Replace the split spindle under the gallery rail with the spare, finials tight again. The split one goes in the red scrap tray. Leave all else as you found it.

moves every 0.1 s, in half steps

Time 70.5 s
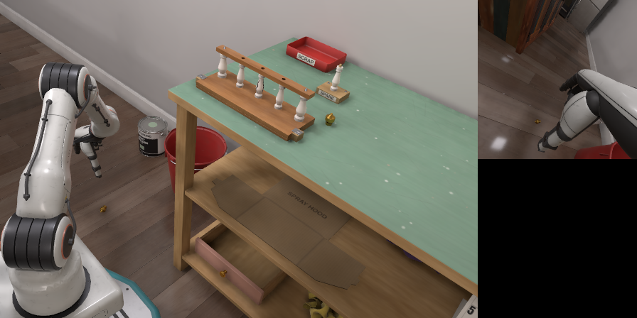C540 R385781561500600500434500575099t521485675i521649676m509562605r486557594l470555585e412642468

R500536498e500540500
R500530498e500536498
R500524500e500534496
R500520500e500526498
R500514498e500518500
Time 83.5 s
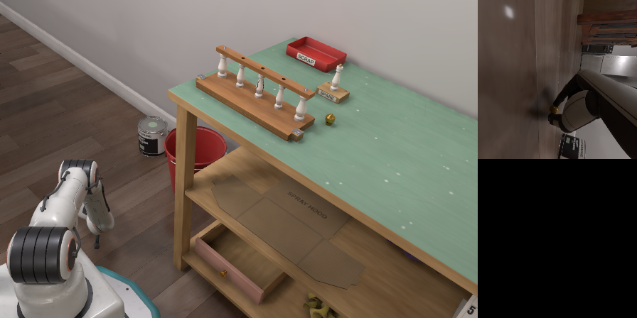C540 R386863578526562574406500533008t521544676i523586678m509561600r486557589l470556580e405725480

Ri501491498r500500496
Rm500500496r500501496l500501497
Rm500500496r499501496l500501497
R500496500
R500494500m500500496r499501496l500501497
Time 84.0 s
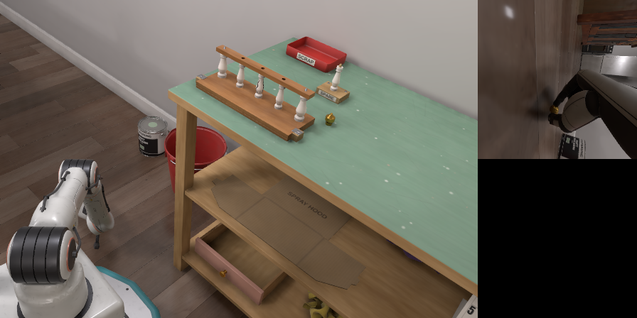C540 R386863578526562574406500533008t521544676i522586678m510561594r486557583l470558575e405725480

R500488500
R500480500m500501497r500502498l500501498
R500472500
R500462498m500502498r500502499l500501499
R498454494
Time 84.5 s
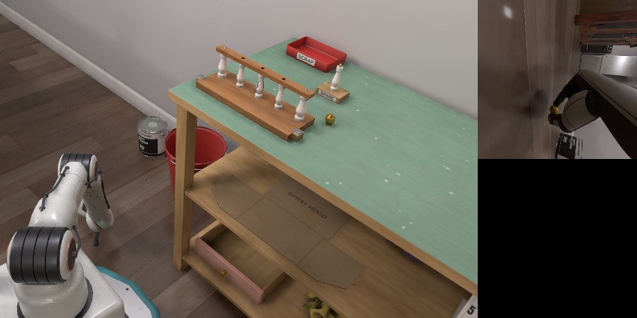C540 R386857578526561575405500533009t521544676i522586678m510563590r486559580l469559573e405719482

R498442492
R498436488
R498432486
R496434482
R496436484
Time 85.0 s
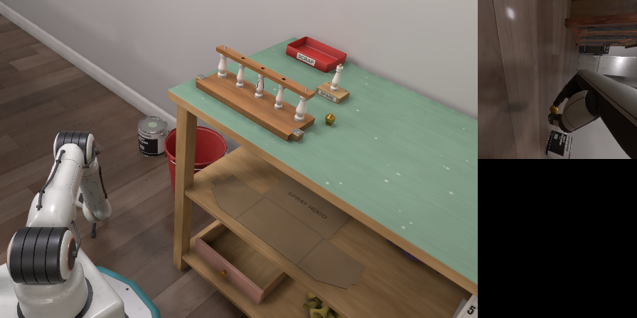C540 R386841574526561575405500532010t521544676i522586678m510564589r486560580l469560572e405700483

R498438486
R498444488
R498452488
R498462490
R498472494
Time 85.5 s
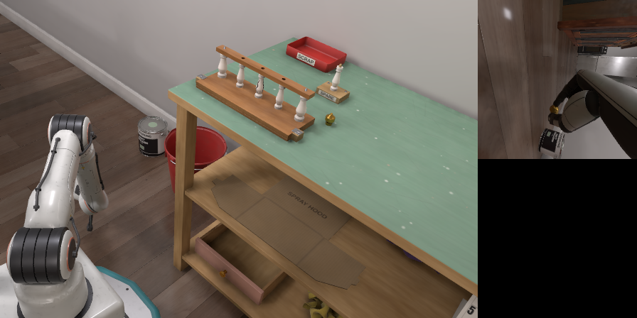C540 R385827570526561575405500533010t521544676i522586678m510564589r486560580l469560572e404686481

R498484498
hold
R500498498
hold
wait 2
R500496500
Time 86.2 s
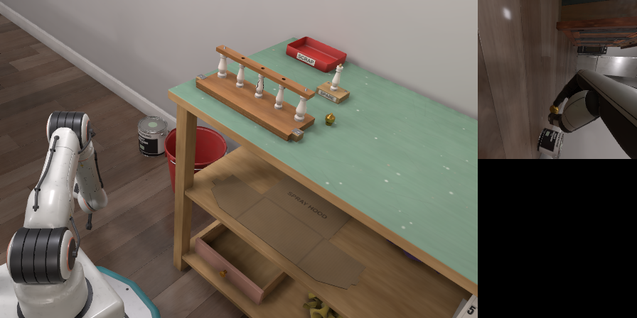C540 R385825570526562574406500533010t521544676i522586678m510564589r486560580l469560572e404684481

R500492500
R500484500e500488500
R500478500e500480500
R500472500e500474502
R500468498e500470500
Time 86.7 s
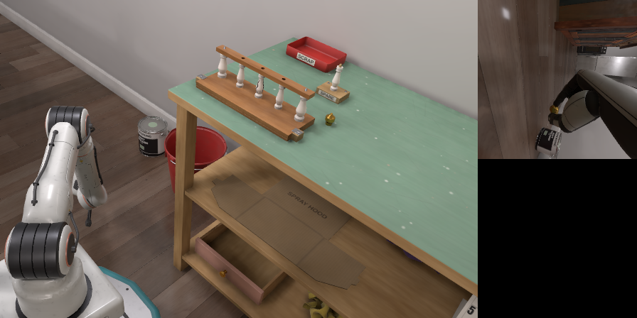C540 R385820570526562574406500533010t521544676i522586678m510564589r486560580l469560572e404680481

R500460500e500464500
R500456498e500458500
R500448500e500452500
R500444500e500448498
R500450500e500454498
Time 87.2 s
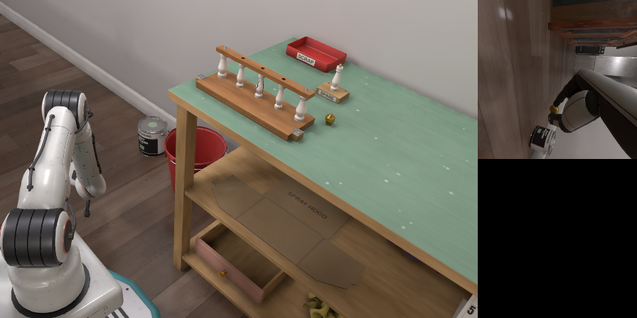C540 R385809570526561574405500533010t521544676i522586678m510564589r486560580l469560572e404668481

R500460500e500462500
R500460500e500462500
R500458500e500462500
R500458498e500460500
R500456498e500460500
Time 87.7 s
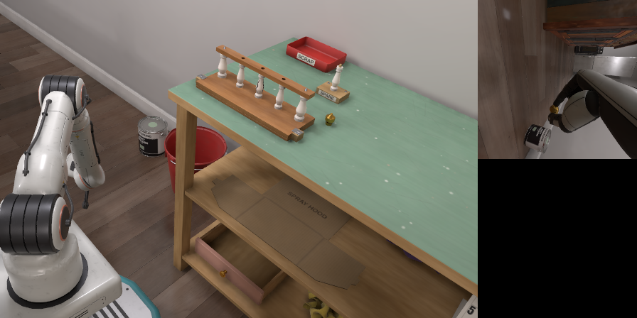C540 R385798570526562574406500533010t521544676i522586678m510564589r486560580l469560572e404657481

R500456500e500460500
R500462500e500464500
R500462500e500464500
R500460500e500462500
R500458500e500462500
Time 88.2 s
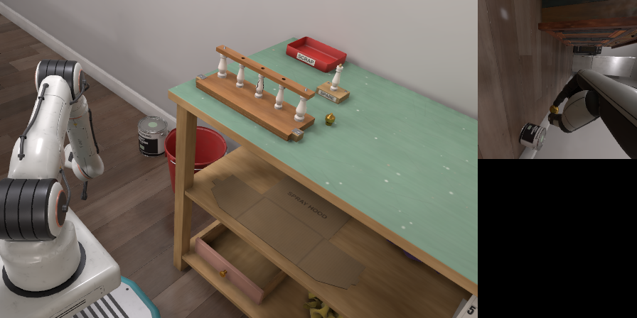C540 R385786570526562574406500533010t521544676i522586678m510564589r486560580l469560572e404646481

R500458498e500462500
R500458498e500462500
R500462500e500466502
R500460500e500462502
R500454498e500456500
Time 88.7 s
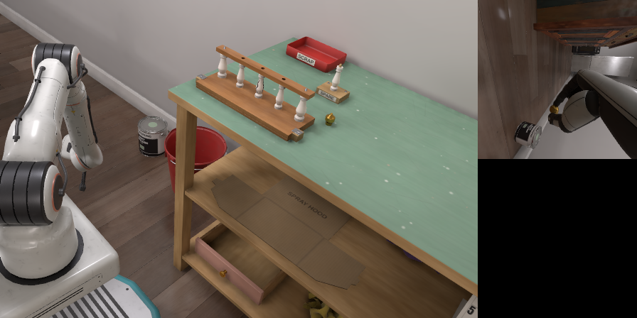C540 R385777570526562574406500533010t521544676i522586678m510564589r486560580l469560572e404636481

R500454498e500456500
R500454498t502510497r499501499e500458500
R500456500e500458500
R500454500e500458500
R500456498e500460500
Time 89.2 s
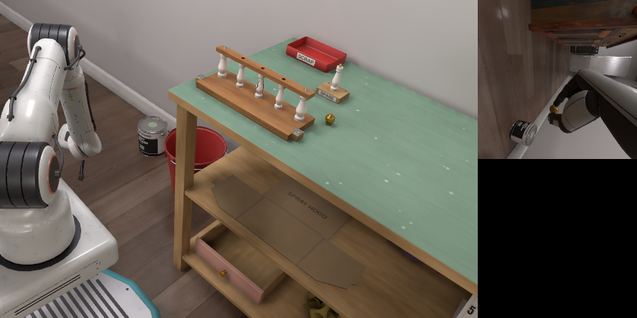C540 R385763570526561574405500533009t522544676i522586678m510564589r485561579l469560572e404624481

R500458498e500462500
R500462498e500464500
R500460500e500464500
R500460500e500464500
R500462500e500464500
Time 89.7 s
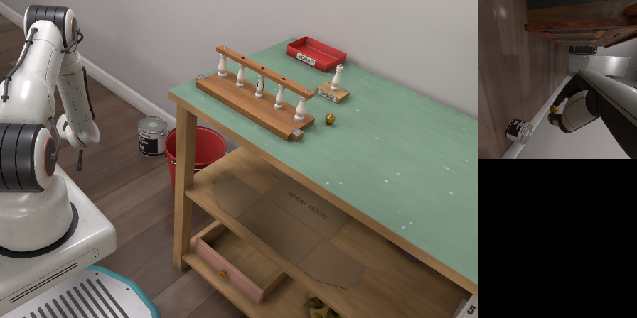C540 R385753570526562574405500533009t522544676i522586678m510564589r485561579l469560572e404613481

R500460498e500462500
R500458498e500460500
R500458498e500462500
R500460500e500462500
R500460498e500462500
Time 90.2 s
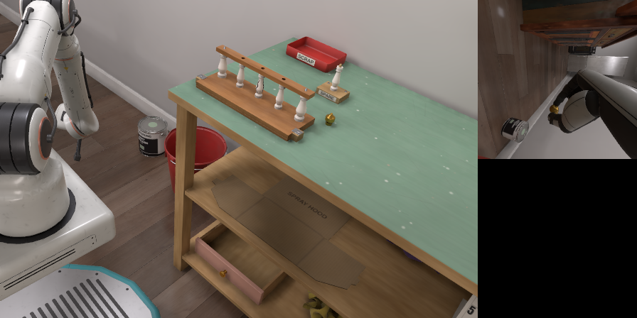C540 R385744570526562574406500533009t522544676i522586678m510564589r485561579l469560572e404603481

R500456500e500460500
R500458498e500460500
R500458498e500460500
R500458498e500462500
R500460500e500464500
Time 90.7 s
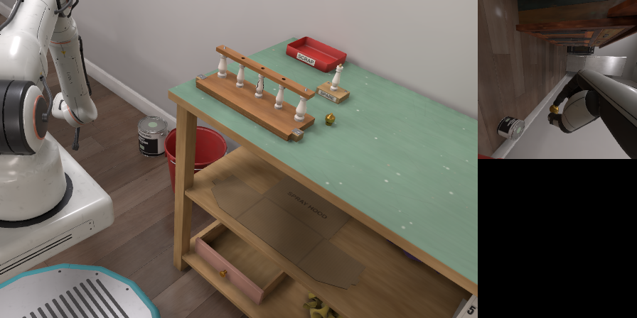C540 R385732570526562574405500533009t522544676i522586678m510564589r485561579l469560572e404592481

R500464500e500466502
R500468498e500472504
R500474498e500478502
R500482496t500510498e500486500
R500490496e500492500
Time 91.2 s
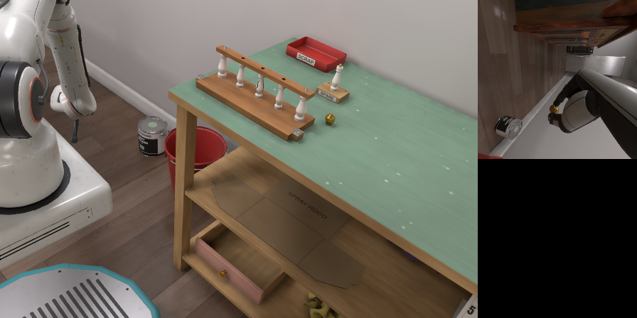C540 R385726570526562574406500533009t522544676i522586678m510564589r485561579l469560572e404585481

hold
hold
hold
hold
R502480500
R504462498
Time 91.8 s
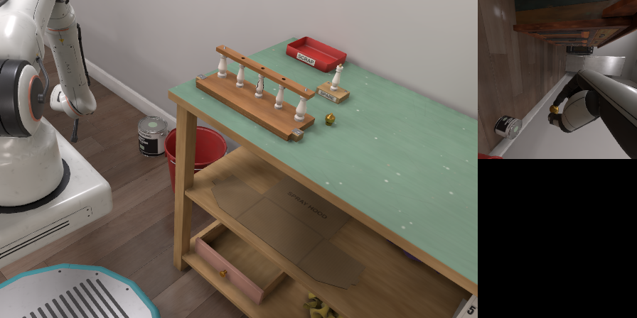C540 R385724570526561574405500533009t522544676i522586678m510564589r485561579l469560572e404583481

R506442498
R508428498502504500500
R512410500500508500500
R516398500498512500500
R522388500496516502500
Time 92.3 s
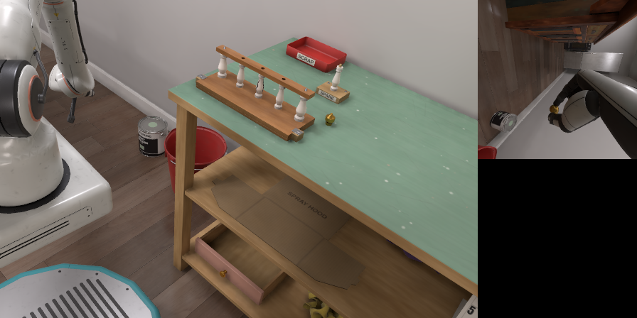C540 R388704570529562573407500537009t522544676i522586678m510564589r485561579l469560572e405565474

R526384498494522502500
R532386498490528504500
R534386498490530506500
R540388499490532510500
R546392499490532512500
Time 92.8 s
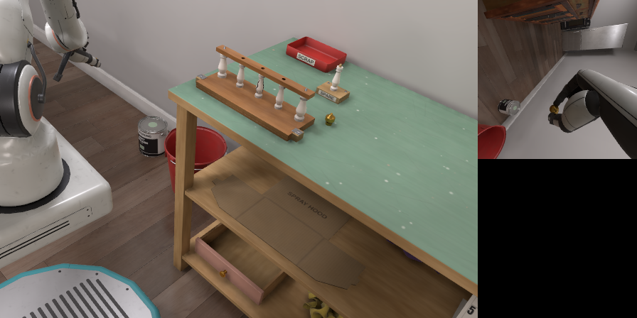C540 R398674569541569559419498559009t522544676i522586678m510564589r485561579l469560572e406541457

R554394499490534514500
R562398497492534516500
R568402495492536520500
R574406495492536522500
R580412495492534524500
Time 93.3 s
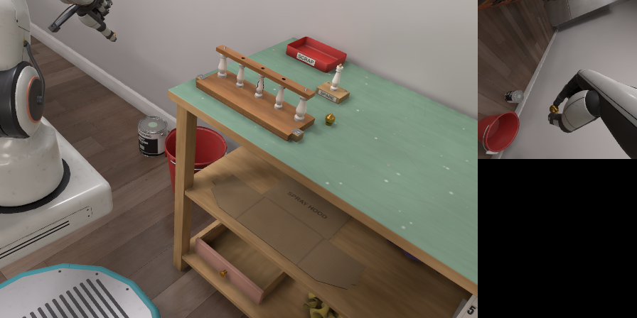C540 R415648567543581539442492581009t522544676i522586678m510564589r485561579l468560572e411527440

R586418493494534524500
R594422493494536526500
R600428491494536530500
R608436489494534532500
R614444488496534532500
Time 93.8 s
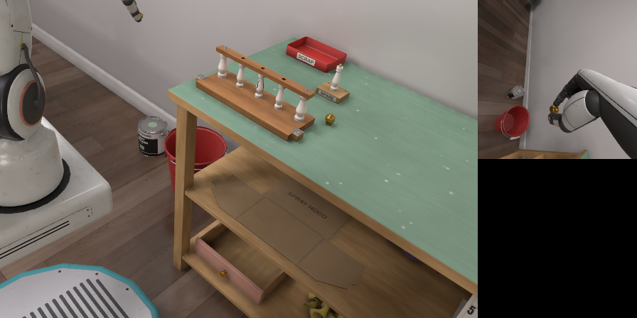C540 R438629564529593521474486596009t522544676i522586678m510564589r485561579l469560572e418522431

R616450486496534534500
R612456484496532534500
R614464484498532534500
R616470484498530536500
R620478482499528538500
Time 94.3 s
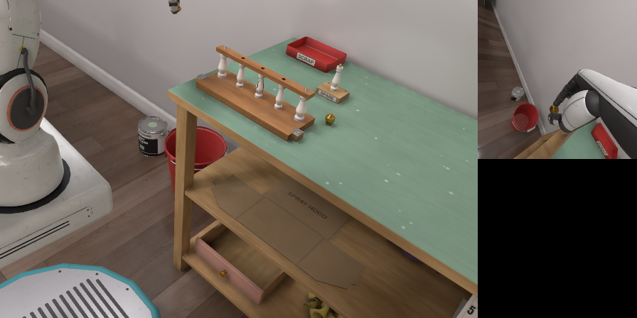C540 R469619560500599513509487599009t521544676i522586678m510564589r485561579l469560572e430524431

R618484482501528538500
R620492480503526540500
R620500478505524542500
R620510476507524542500
R616518476509522540500
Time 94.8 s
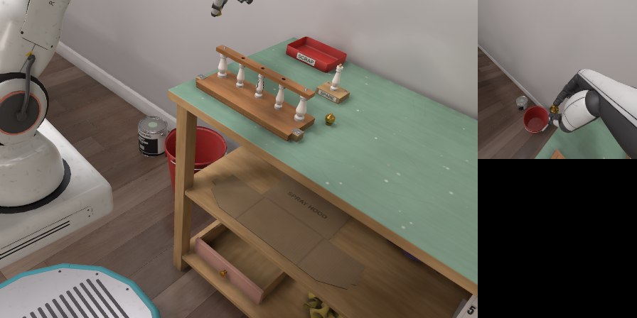C540 R500618555465591520536494593009t521544676i522586678m510564589r485561579l469560572e449534436

R614530476510518536500
R608540475510516530500
R598554477508514522500
R588564479506512516500
R570576483504510508500
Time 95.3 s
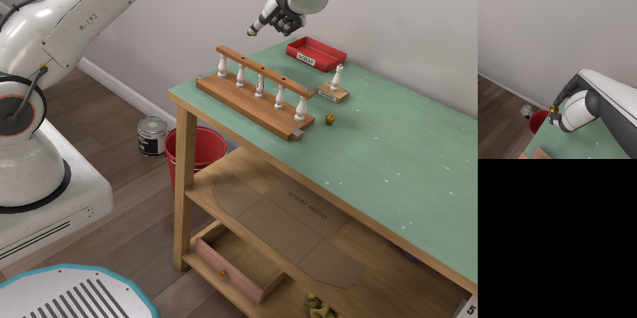C540 R528630550445577532549499587009t521544676i522586678m510564589r485561579l468560572e471554439

R550580487502506502500
R526572492500504500500
R512562494
R502544496
R500526498
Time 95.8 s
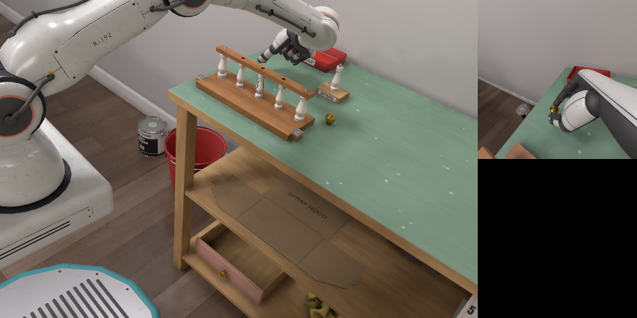C540 R536648548444576534552500586009t521544676i522586678m510564589r485561579l468560572e478566441

R498512500
hold
hold
hold
hold
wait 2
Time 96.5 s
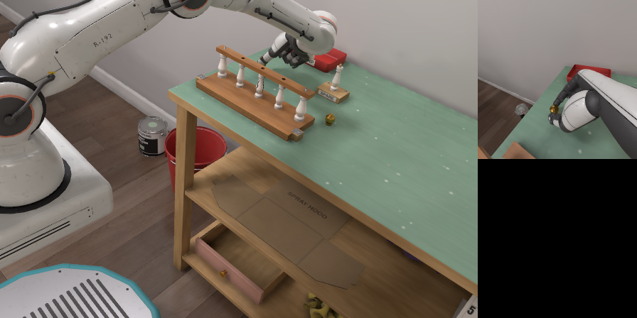C540 R536650548445576534552500585009t521544676i522586678m510564589r485561579l468560572e479567441

hold
R498496496
hold
hold
hold
R500506498504500500500
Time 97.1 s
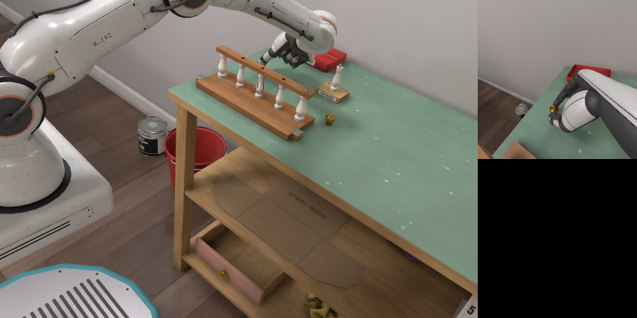C540 R536650548445576534552500585009t521544676i522586678m510564589r485561579l468560572e478566441

R500514496506500502500
R500522496
R498520498
R498516498502500500500
R498512498
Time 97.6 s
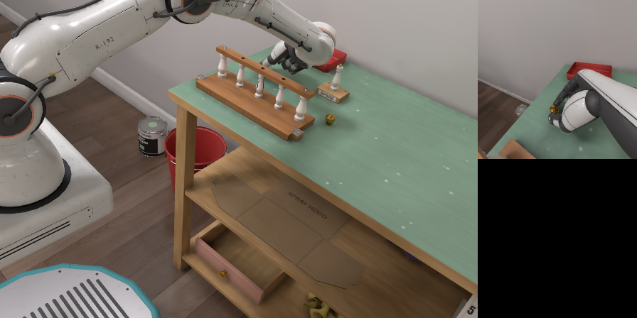C540 R536655548444575536552498585009t521544676i522586678m510564589r485561579l468560572e480569441

R500508498
R498504500
R498502500
R498502498
hold
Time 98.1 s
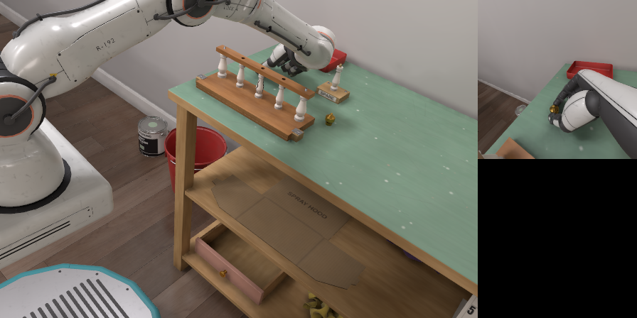C540 R536657548444575536552497585009t521544676i522586678m510564589r485561579l468560572e480570441

hold
hold
Rt501505499i501495499
R498498498t499500500i500500501
Rt500499500i500501500
Rt500498500i500501500
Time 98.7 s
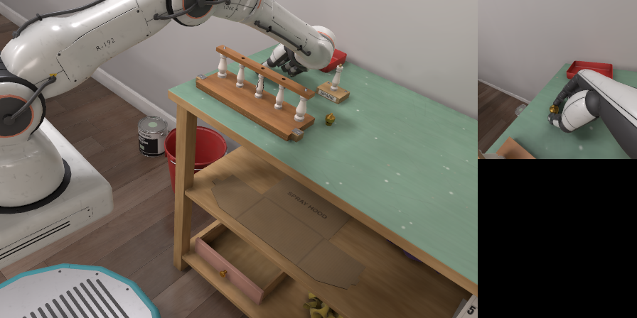C540 R536657548444575536552497585011t522543677i522588679m510564589r485561579l468560572e480570441

Rt500498500i500502499
Rt500497500i499503500
R498496500t500492500i499509499m500499506r500498505l501498504
R498492500t500489500i499512500
R500480498t500493500m499499511r501496506l501497508
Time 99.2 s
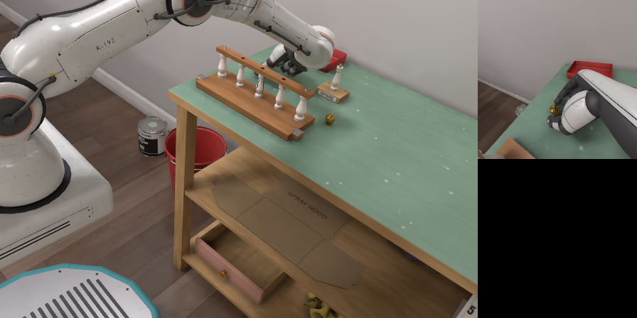C540 R536657548444575536552497585023t522535677i522596678m510563594r485559583l469558575e480570441

R500462498i500505500r500499507l500499505
R498442494m499500508l500500505
R496426490m500499505r500500506l501500502
R494414482m500500503r500500503l501500502
R492410476m500500502r500500503l501500502
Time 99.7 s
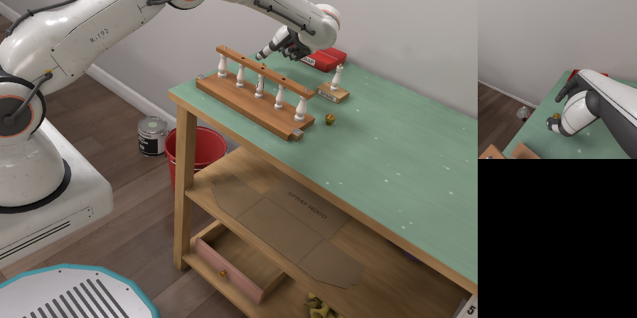C540 R535641546445575537552497585028t521532677i522602678m509561604r486557592l469557582e477560438

R492420474r500500502l500500502
R494436478
R496454484l501499501
R496472488
R496486494
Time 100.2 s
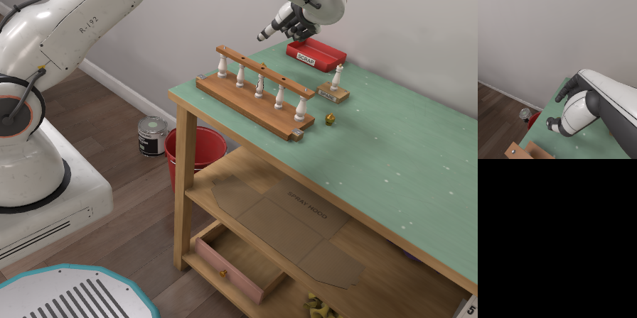C540 R534625541445575537552497585028t521532677i522602678m509561605r486557594l470556584e473551433

R498494498
hold
hold
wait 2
Rt500498500i500502500m500500501
Rt500489502i501513502m499501516
